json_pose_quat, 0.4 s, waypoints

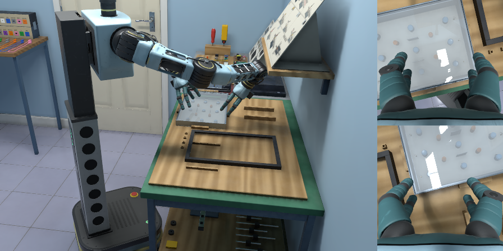R 522 -221 99, -37 37 -85, 72 70 -1, 95, tips 19 -55 131, 19 55 131, -19 55 131, -19 -55 131. L 384 -102 100, 34 -36 -87, -72 -70 0, 112, tips 19 66 131, 19 -66 131, -19 -66 131, -19 66 131. Base. Camera -268 -1467 777, 38 80 -47, 91 -42 2
{"right": {"position": [0.522, -0.221, 0.099], "rotation": [0.250, -0.375, -0.887, -0.102], "gripper": 0.095, "thumb": [0.019, -0.055, 0.131], "index": [0.019, 0.055, 0.131], "middle": [-0.019, 0.055, 0.131], "ring": [-0.019, -0.055, 0.131]}, "left": {"position": [0.384, -0.102, 0.100], "rotation": [0.102, 0.890, -0.376, 0.236], "gripper": 0.112, "thumb": [0.019, 0.066, 0.131], "index": [0.019, -0.066, 0.131], "middle": [-0.019, -0.066, 0.131], "ring": [-0.019, 0.066, 0.131]}, "base": [0.000, 0.000, 0.000]}

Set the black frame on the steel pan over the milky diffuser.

{"right": {"position": [0.522, -0.221, 0.100], "rotation": [0.250, -0.374, -0.887, -0.101], "thumb": [0.019, -0.056, 0.132], "middle": [-0.019, 0.056, 0.131]}, "left": {"thumb": [0.019, 0.066, 0.132], "middle": [-0.019, -0.067, 0.131]}, "base": [0.007, -0.006, -0.235]}
